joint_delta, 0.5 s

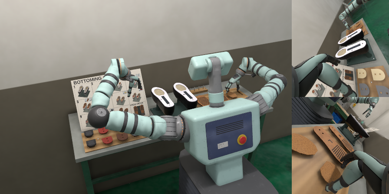R joints 68 85 -47 71 -86 108 57, 535 -426 46, 0 0 -100, -1 100 0, 63, tips 15 -2 104, 15 83 105, 4 63 102. L joints 67 110 -18 114 -74 87 138, 435 285 249, 0 0 -100, -58 82 0, 81, tips 13 10 103, 18 -89 104, 3 -90 105. Torso joints 118. Base. Camera -710 601 913, 82 -27 -51, -33 -94 -4

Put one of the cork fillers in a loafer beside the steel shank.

R500500500500500500500518t499492499i502506500m500527503 Lt500500500i500500500m500500500 B500500500
